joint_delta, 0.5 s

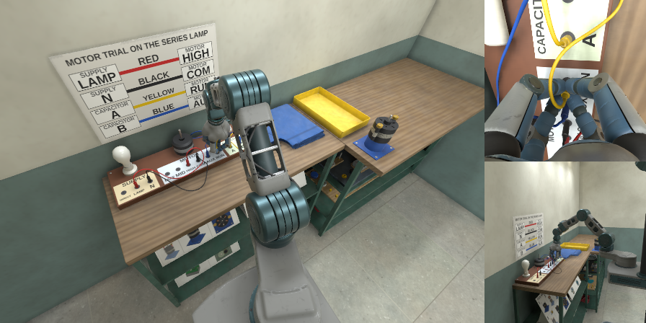R joints 20 -16 39 90 -2 43 -144, 690 -82 58, 14 1 -99, -77 63 -10, 5, tips 0 -11 158, 12 0 157, 0 13 158, -12 0 158. Torso joints 579. Base. Camera 11 129 750, 60 -29 -74, -44 -90 0

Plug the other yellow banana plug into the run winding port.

R500501517497500487499495t500523486i469500478m500469478r533500477
